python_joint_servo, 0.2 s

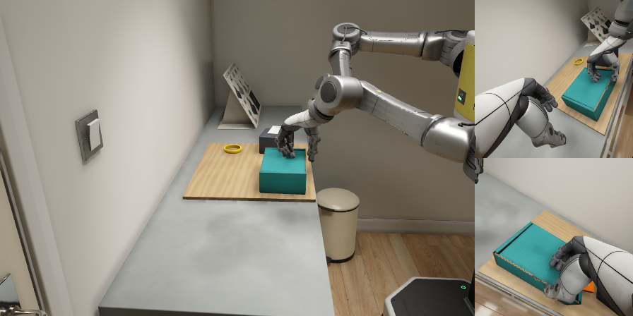R joints 89 40 -100 112 50 -61 110, 635 6 952, -11 15 -98, 99 -2 -12, 38, tips 14 24 134, 25 78 135, 6 77 135, -11 78 131. L joints 48 66 -40 117 71 -59 29, 651 233 1044, 0 -17 -99, -85 52 -9, 53, tips 12 -12 135, 24 -82 136, 6 -82 137, -11 -81 132. Torso joints 746. Base. Camera 696 1271 1449, 11 -92 -38, -99 -11 -3
right.servo_j([1.559, 0.697, -1.745, 1.948, 0.879, -1.068, 1.926])
right.gripper.move(0.038)
right.move_thumb(0.014, 0.024, 0.134)
right.move_index(0.025, 0.078, 0.135)
right.move_middle(0.006, 0.077, 0.135)
right.move_ring(-0.011, 0.078, 0.131)
left.servo_j([0.835, 1.155, -0.706, 2.040, 1.235, -1.024, 0.498])
left.gripper.move(0.053)
left.move_thumb(0.012, -0.012, 0.135)
left.move_index(0.024, -0.082, 0.136)
left.move_middle(0.006, -0.082, 0.137)
left.move_ring(-0.011, -0.081, 0.132)
torso.move(0.746)
base.move(0.000, 0.000, 0.000)

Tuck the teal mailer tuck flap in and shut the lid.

right.servo_j([1.557, 0.696, -1.746, 1.947, 0.879, -1.069, 1.927])
right.move_middle(0.006, 0.079, 0.136)
right.move_ring(-0.012, 0.078, 0.131)
left.gripper.move(0.074)
left.move_thumb(0.010, 0.004, 0.133)
left.move_index(0.024, -0.089, 0.136)
left.move_middle(0.005, -0.089, 0.138)
left.move_ring(-0.012, -0.088, 0.133)
